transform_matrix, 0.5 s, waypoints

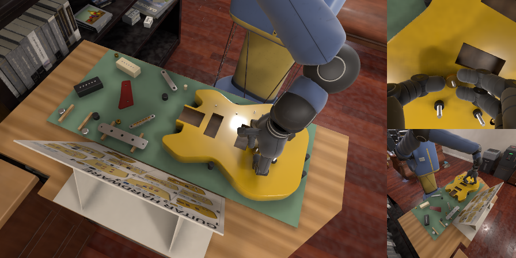R 749 243 62, -13 -8 -99, -85 -50 15, 16, tips 0 -21 159, 15 17 160, -15 18 161. Base. Camera 1154 244 716, -47 -24 -85, -56 82 8
matrix: 0.504 -0.854 -0.128 0.749 -0.864 -0.498 -0.077 0.243 0.002 0.150 -0.989 0.062; gripper: 0.016; thumb: 0.000 -0.021 0.159; index: 0.015 0.017 0.160; middle: -0.015 0.018 0.161
base: 0.000 0.000 0.000

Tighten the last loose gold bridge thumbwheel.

matrix: 0.504 -0.854 -0.128 0.748 -0.863 -0.498 -0.078 0.243 0.002 0.150 -0.989 0.067; gripper: 0.024; thumb: 0.000 -0.024 0.159; index: 0.015 0.023 0.160; middle: -0.015 0.023 0.161
